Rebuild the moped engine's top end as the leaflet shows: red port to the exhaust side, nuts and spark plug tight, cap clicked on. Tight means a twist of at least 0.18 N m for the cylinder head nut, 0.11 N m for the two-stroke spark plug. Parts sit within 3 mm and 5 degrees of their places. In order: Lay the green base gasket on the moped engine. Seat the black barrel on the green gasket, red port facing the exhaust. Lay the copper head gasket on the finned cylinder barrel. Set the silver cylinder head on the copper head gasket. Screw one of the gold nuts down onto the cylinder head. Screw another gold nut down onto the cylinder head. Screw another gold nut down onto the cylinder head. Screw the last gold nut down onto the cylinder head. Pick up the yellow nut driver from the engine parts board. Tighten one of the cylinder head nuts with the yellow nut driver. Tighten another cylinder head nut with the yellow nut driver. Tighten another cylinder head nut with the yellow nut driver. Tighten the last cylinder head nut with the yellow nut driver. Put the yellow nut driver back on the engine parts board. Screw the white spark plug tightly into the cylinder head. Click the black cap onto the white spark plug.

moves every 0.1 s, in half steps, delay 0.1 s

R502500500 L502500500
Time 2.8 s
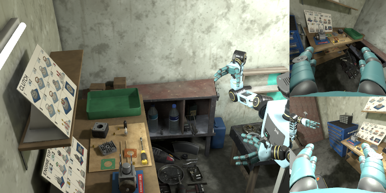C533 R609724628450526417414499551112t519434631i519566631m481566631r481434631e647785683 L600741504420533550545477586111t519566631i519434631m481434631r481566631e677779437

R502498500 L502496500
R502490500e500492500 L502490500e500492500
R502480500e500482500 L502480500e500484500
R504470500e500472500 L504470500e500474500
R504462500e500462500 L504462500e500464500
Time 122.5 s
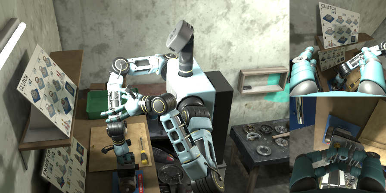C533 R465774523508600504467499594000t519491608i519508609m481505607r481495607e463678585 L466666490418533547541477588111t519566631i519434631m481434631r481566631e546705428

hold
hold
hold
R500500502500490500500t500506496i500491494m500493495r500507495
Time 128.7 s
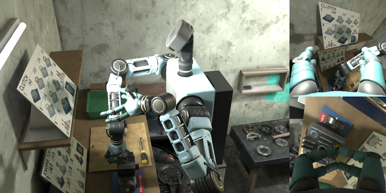C533 R458775526496600508411500455000t519492609i519509609m481505608r481495607e461682588 L465666490418533547541477588111t519566631i519434631m481434631r481566631e546705428

R529502502502658500500e503498493
R528502496500658500500e503494493
R525502490500658500500e503494493
R522502487500658500500e503494493
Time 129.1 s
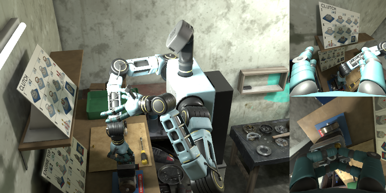C533 R462775526504600509408500540000t519492609i519509609m481505608r481495607e462681587 L465666490418533547541477588111t519566631i519434631m481434631r481566631e546705428

R517502481500658500500e505490491
R512502484500632498500e505492489
R506502489500584498500
hold
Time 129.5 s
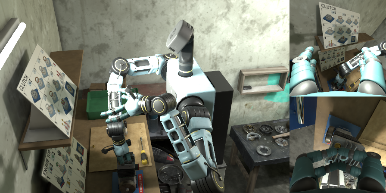C533 R465775523509600503466500594000t519492609i519509609m481505608r481495607e462679586 L466666490418533547541477588111t519566631i519434631m481434631r481566631e546705428

R502502500500514500500
hold
hold
hold
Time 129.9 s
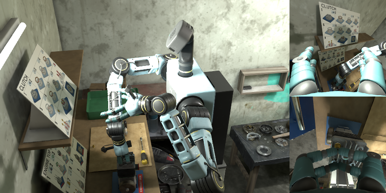C533 R465775522509600502476500597000t519492609i519509609m481505608r481495607e463678585 L465666490418533547541477588111t519566631i519434631m481434631r481566631e546705428

R501502504500492498500t500507495i500491494m500492494r500508494
R499500508500476498500t500502498i500497498m500497498r500503498
R496500513500436500500t500499500i500501500m500501500r500499500
R491500520500396500500t500496500i500504500m500503500r500497500
R487500520500366500500t500495500i500506500m500505499r500495499e497514505
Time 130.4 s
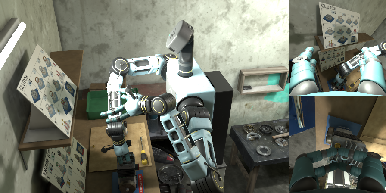C533 R465775523509600503464500593001t519492609i519509608m481506608r481494608e462679586 L465666490418533547541477588111t519566631i519434631m481434631r481566631e546705428

R485500520500354500500t500493500i500507500m500506500r500493500e497512505
R480500515500350500500i500503501m500506501r500494501e500506498
R479500511500348500500t500498500
R479500505500346500500t500501500
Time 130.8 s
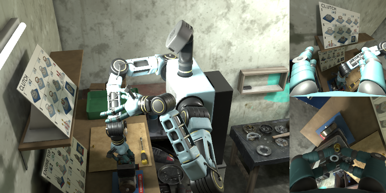C533 R462775526504600508409500542014t519485609i519515609m481512608r481488608e462681587 L465666490418533547541477588111t519566631i519434631m481434631r481566631e546705428

R478500499500346500500e498510502
R479498493500346500500e500504500
R480498491500348502500e500504498
R484498486500346502500e498508502
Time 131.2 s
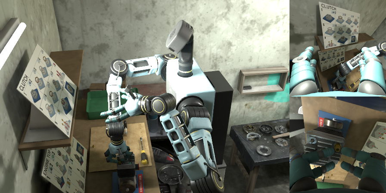C533 R458775526497600509409500458013t519486609i519515609m481514609r481486609e461682588 L465666490418533547541477588111t519566631i519434631m481434631r481566631e546705428

R487500482500346500500e498510502
R493500479500346500500e498510502
R497500478500348500500e499506504
R503500477500348500500e497512508
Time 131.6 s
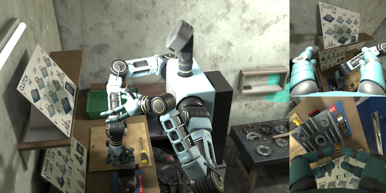C533 R455775522491600502483500401013t519486609i519515609m481514609r481486609e461683588 L465666490418533547541477588111t519566631i519434631m481434631r481566631e546705428

R509498478498348500500e497512507
R514498482498346500500e496514511
R518500483498346500500e497514508
R520500487500346500500e497518508
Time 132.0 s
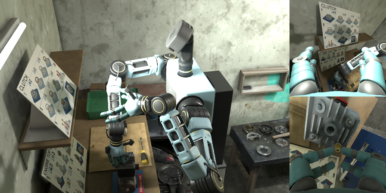C533 R456775518493600494563500423013t519486609i519515609m481514609r481486609e460685590 L465666490418533547541477588111t519566631i519434631m481434631r481566631e546705428

R523500491500348502500e499516504
R526498496500348502500e497516507
R527498502498346500500e497516508
R527498508500346500500e499516504
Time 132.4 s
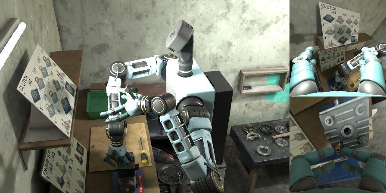C533 R459775516499600491599500487013t519486609i519515609m481514609r481486609e460687590 L465666490418533547541477588111t519566631i519434631m481434631r481566631e546705428

R524500513500354500500e499514506
R518500510500394500500
R511500506
hold
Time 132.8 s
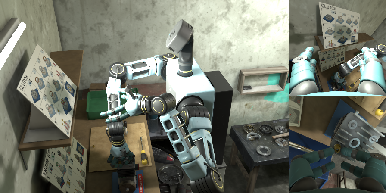C533 R463775517506600493576500565013t519486609i519515609m481514609r481486609e460689591 L465666490418533547541477588111t519566631i519434631m481434631r481566631e546705428

hold
R503500504500498500500
hold
hold
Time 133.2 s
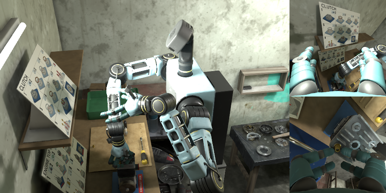C533 R464775517507600493572500569013t519486609i519515609m481514609r481486609e460690591 L465666490418533547541477588111t519566631i519434631m481434631r481566631e546705428

hold
R500498502t500505500i500495499m500495500r500505500
hold
Rt500505500i500495500m500495500
Rt500499500i500495500m500495500r500505500
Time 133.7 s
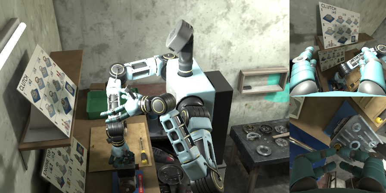C533 R463775517507600494572500569005t519490609i519511609m481510609r481490609e460690591 L465666490418533547541477588111t519566631i519434631m481434631r481566631e546705428

Ri500501500m500495500r500505500
Rt500499500i500501500m500495500
Rt500504498i500496497m500497497r500503498
R502500502r500502497
R498500500498524500500i500495497
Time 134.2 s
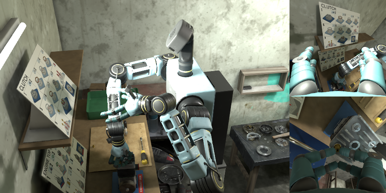C533 R463775517507600494572500569005t519489609i519510609m481506609r481493609e460690591 L465666490418533547541477588111t519566631i519434631m481434631r481566631e546705428

R493500495498568500500i500496499r500502498
R485500494500610500500e501490494
R481500495500634500500e503486490
R477502497500644500500e503484492
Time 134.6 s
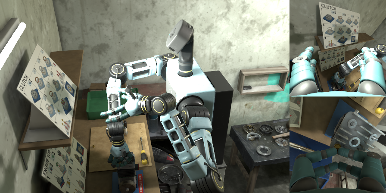C533 R462775517504600492589500547001t519491608i519508608m481506608r481494608e460689592 L465666490418533547541477588111t519566631i519434631m481434631r481566631e546705428

R476502501498646500500e503486492
R477502507498648500500e503486492
R480502513498648500500e503486492
R480502517500648500500e503488493
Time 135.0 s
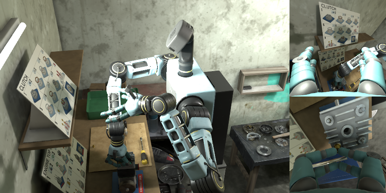C533 R458775516497600491595500469001t519491608i519508608m481506608r481494608e460686590 L465666490418533547541477588111t519566631i519434631m481434631r481566631e546705428

R485502520500648500500e504490487
R489502524500648500500e504490487
R494502525500648502500e503494493
R498502527500648502500e503494493
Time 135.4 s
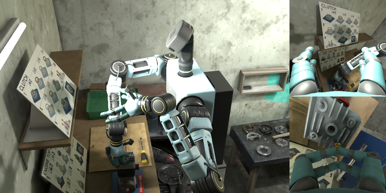C533 R455775519491600497532500405001t519491608i519508608m481506608r481494608e461684588 L465666490418533547541477588111t519566631i519434631m481434631r481566631e546705428

R504502528500646502500e503496492
R508502527500646500500e503492493
R514502524500646500500e503494493
R517502522500648500500e503494493
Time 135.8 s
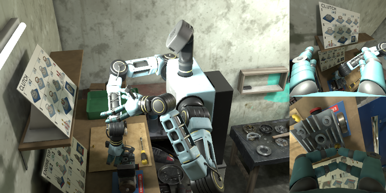C533 R455775523492600504453500412001t519491608i519508608m481506608r481494608e461682588 L465666490418533547541477588111t519566631i519434631m481434631r481566631e546705428

R521504519500648502500
R524504513500648502500
R525504508502648500500e503498493
R523504505502624500500e503498493
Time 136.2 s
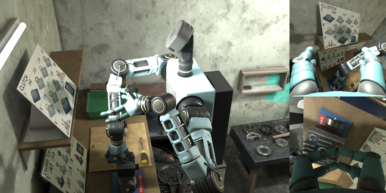C533 R458775525497600509406500465001t519491608i519508608m481506608r481494608e461682587 L465666490418533547541477588111t519566631i519434631m481434631r481566631e546705428

R517504504502580500500e502500498
Re502500498
hold
Rt500503499i500495497m500496498r500504498
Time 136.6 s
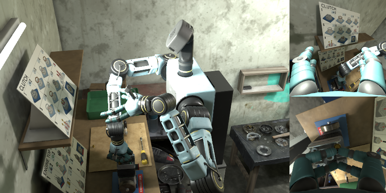C533 R461775526502600509402500518002t519491608i519508608m481506608r481494608e462681587 L465666490418533547541477588111t519566631i519434631m481434631r481566631e546705428

hold
R503504504500504500500i500494497m500495497r500505497
R507504503500524500500t500504498i500493496m500495496r500505496
R510504501500546500500
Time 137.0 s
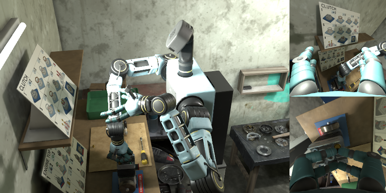C533 R461775526502600509402500520002t519491608i519508608m481506608r481494608e462681587 L465666490418533547541477588111t519566631i519434631m481434631r481566631e546705428

R512504500500564500500t500505498i500492495m500494496r500506496
R514504498500572498500t500505497i500491494m500493495r500506495
R514504496502574498500
R512504496502572498500t500506496i500490493m500492494r500507494e503498493
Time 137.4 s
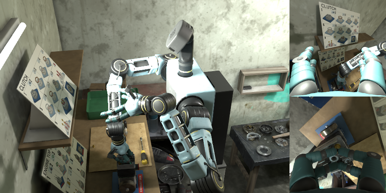C533 R462775525505600508414500551002t519491608i519509608m481506607r481494607e462681587 L465666490418533547541477588111t519566631i519434631m481434631r481566631e546705428

R510504497502552500500e503498493
Rt500507496i500489492m500491493r500508493e503498493
R504504501500512500500
Rt500507495i500487490m500490492r500509492
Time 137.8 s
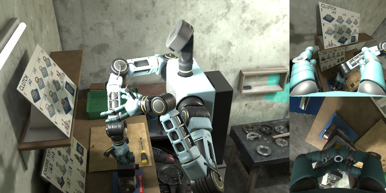C533 R463775524507600506431500573002t519491608i519509608m481505607r481495607e462680586 L465666490418533547541477588111t519566631i519434631m481434631r481566631e546705428

hold
Rt500508495r500510492
R503490506t500504497i500493495m500495496r500505496
R499468510500502500500t500499500i500500501m500501500r500499500
R486454530499502504500t500498500i500502500m500502500r500498500
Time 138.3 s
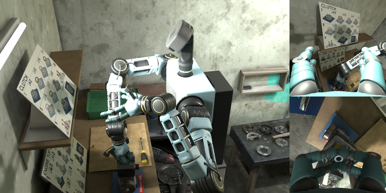C533 R463775524507600506432500573002t519491608i519509609m481505607r481494607e462680587 L465667490418533547541477588111t519566631i519434631m481434631r481566631e546705428

R467454563494504511500t500494500i500507500m500507500r500493500
R449474596489506522500t500492501i500510501m500511501r500490501e489444591
R435496621483508533500t500493501m500510501r500490501e493442608
R428514632477510540500m500507501e494468628
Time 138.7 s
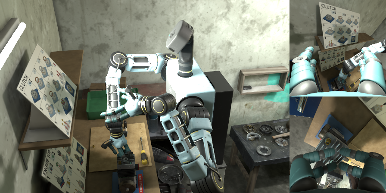C533 R457768534499600502434498575014t519485608i519515609m481513608r481487608e460671600 L465666490418532547541477588111t519566631i519434631m481434631r481566631e546705428

R428526634472510546500e495512658
R432534633470510545500r500498501e504562679
R434542631472512542500i500501500e522600693
R432546629477512534500e545616687
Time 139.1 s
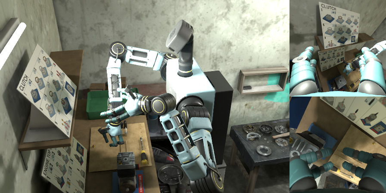C533 R446772553478597490438494579020t519482609i519518609m481518609r481482609e459672620 L465666490418532547541477588111t519566631i519434631m481434631r481566631e545706428

R428552630483514523500e564614664 Le500498500
R426558630491512507500e571598629
R424564630501512492500e556570583
R423570626509512478500e530538538
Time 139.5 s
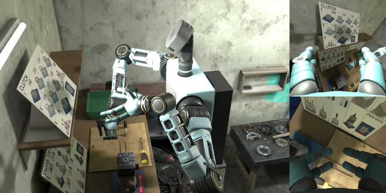C533 R433781575464591481445496584021t519482609i519519609m481518609r481481609e470693651 L465666490418533547541477588111t519566631i519434631m481434631r481566631e545706428

R426578620514514468500e502518500
R429586611517512461500e481524468
R436594600519512461500
R446600585517510465500
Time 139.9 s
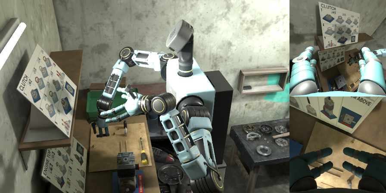C533 R422793593478597488450499587021t519482609i519519609m481518609r481481609e471696651 L465666490418533547541477588111t519566631i519434631m481434631r481566631e545705428

R461604564512508474500
R476598542508506485500
R489584522505504493500
R497562508
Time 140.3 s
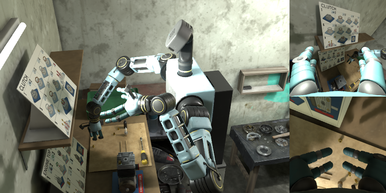C533 R415809605495600497455501589021t519482609i519519609m481518609r481481609e467706641 L465666490418533547541477588111t519566631i519434631m481434631r481566631e545706428

R500536502
hold
R502504500
hold
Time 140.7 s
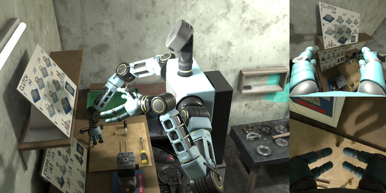C533 R414817606496600498455500590021t519482609i519519609m481518609r481481609e467712636 L465666490418533547541477588111t519566631i519434631m481434631r481566631e545706428

hold
hold
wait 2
R500498500
hold
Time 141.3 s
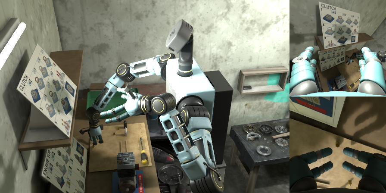C533 R414818606495600498455500589021t519482609i519519609m481518609r481481609e467712636 L465666490418533547541477588111t519566631i519434631m481434631r481566631e545706428

hold
hold
R504516499500504500500
R504532499500506500500
R506542499
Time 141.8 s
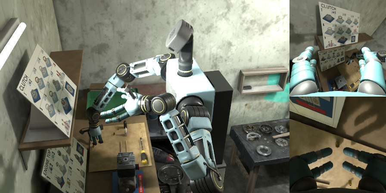C533 R414818606495600498456500590021t519482609i519519609m481518609r481481609e467712636 L465666490418533547541477588111t519566631i519434631m481434631r481566631e545706428

R504538499
R504526501500502500500
R502514500
hold
